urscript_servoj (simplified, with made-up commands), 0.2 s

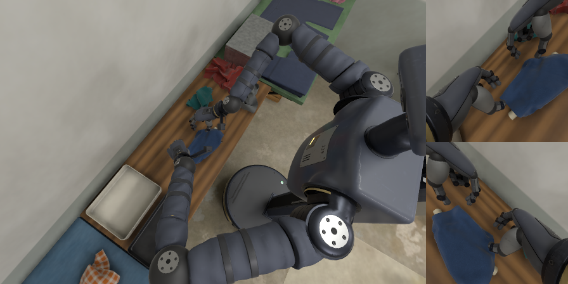R joints 93 20 -126 104 32 -42 105, 523 7 61, -1 16 -99, 95 31 5, 40, tips 15 20 124, 24 75 125, 6 75 125, -9 40 66, -21 39 59. L joints 92 48 -125 108 41 -26 70, 521 144 58, -4 -16 -99, -89 45 -4, 38, tips 15 -20 124, 24 -73 125, 6 -73 125, -10 -40 66, -21 -39 60. Torso joints 717. Base. Camera 311 347 876, 14 -35 -92, -85 -52 7
right: servoj([1.6305, 0.3483, -2.2010, 1.8094, 0.5635, -0.7397, 1.8305])
right: rq_move(149)
right: set_thumb([0.015, 0.020, 0.124])
right: set_index([0.024, 0.075, 0.125])
right: set_middle([0.006, 0.075, 0.125])
right: set_ring([-0.009, 0.040, 0.066])
right: set_little([-0.021, 0.039, 0.059])
left: servoj([1.5977, 0.8295, -2.1766, 1.8799, 0.7130, -0.4460, 1.2141])
left: rq_move(155)
left: set_thumb([0.015, -0.020, 0.124])
left: set_index([0.024, -0.073, 0.125])
left: set_middle([0.006, -0.073, 0.125])
left: set_ring([-0.010, -0.040, 0.066])
left: set_little([-0.021, -0.039, 0.060])
set_torso([0.717])
set_base([0.000, 0.000, 0.0000])

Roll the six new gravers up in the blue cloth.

right: servoj([1.6232, 0.2940, -2.2062, 1.7457, 0.6818, -0.7443, 1.8318])
right: rq_move(153)
right: set_thumb([0.015, 0.019, 0.124])
right: set_index([0.024, 0.074, 0.125])
right: set_ring([-0.010, 0.040, 0.066])
left: servoj([1.6017, 0.7607, -2.1976, 1.8343, 0.7882, -0.4784, 1.2466])
left: rq_move(164)
left: set_thumb([0.015, -0.021, 0.124])
left: set_index([0.024, -0.072, 0.125])
left: set_middle([0.006, -0.072, 0.125])
left: set_ring([-0.010, -0.040, 0.065])
left: set_little([-0.022, -0.039, 0.060])
set_base([0.000, 0.000, 0.0002])
